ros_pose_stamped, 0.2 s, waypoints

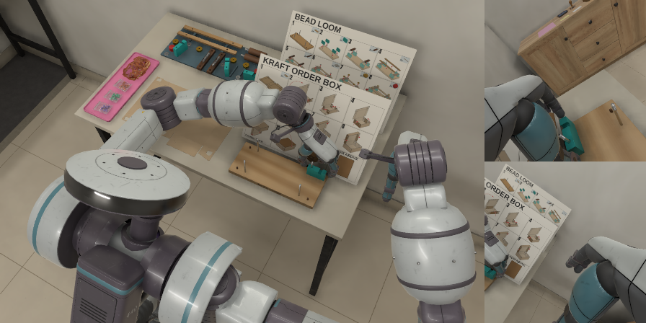R 546 -478 1127, 0 1 -100, 100 0 0, 119, tips 21 -14 152, 30 130 154, 6 130 155. L 627 -266 864, -1 -1 -100, 0 100 -1, 46, tips 21 -13 153, 21 -103 155, 9 -54 92. Base. Camera -93 -442 2068, 45 28 -85, 47 -88 -5
right_pose: {position: {x: 0.5457, y: -0.4784, z: 1.1266}, orientation: {x: -0.707, y: -0.707, z: -0.002, w: 0.003}}
right_gripper: {position: 0.1190}
right_thumb: {thumb_x: 0.0213, thumb_y: -0.0136, thumb_z: 0.1519}
right_index: {index_x: 0.0299, index_y: 0.1296, index_z: 0.1536}
right_middle: {middle_x: 0.0057, middle_y: 0.1303, middle_z: 0.1545}
left_pose: {position: {x: 0.6267, y: -0.2657, z: 0.8644}, orientation: {x: -0.001, y: -1.000, z: 0.003, w: 0.006}}
left_gripper: {position: 0.0457}
left_thumb: {thumb_x: 0.0210, thumb_y: -0.0126, thumb_z: 0.1530}
left_index: {index_x: 0.0211, index_y: -0.1029, index_z: 0.1546}
left_middle: {middle_x: 0.0086, middle_y: -0.0544, middle_z: 0.0924}
base: {forward: 0.0000, left: 0.0000, turn_left: 0.000}

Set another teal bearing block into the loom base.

right_pose: {position: {x: 0.5455, y: -0.4784, z: 1.1267}, orientation: {x: -0.707, y: -0.707, z: -0.002, w: 0.003}}
right_thumb: {thumb_x: 0.0212, thumb_y: -0.0135, thumb_z: 0.1519}
right_index: {index_x: 0.0300, index_y: 0.1295, index_z: 0.1536}
left_pose: {position: {x: 0.6260, y: -0.2622, z: 0.8955}, orientation: {x: 0.008, y: -1.000, z: 0.003, w: 0.006}}
left_gripper: {position: 0.0390}
left_thumb: {thumb_x: 0.0210, thumb_y: -0.0185, thumb_z: 0.1530}
left_index: {index_x: 0.0211, index_y: -0.0979, index_z: 0.1547}
left_middle: {middle_x: 0.0086, middle_y: -0.0544, middle_z: 0.0921}
base: {forward: -0.0001, left: -0.0001, turn_left: 0.000}
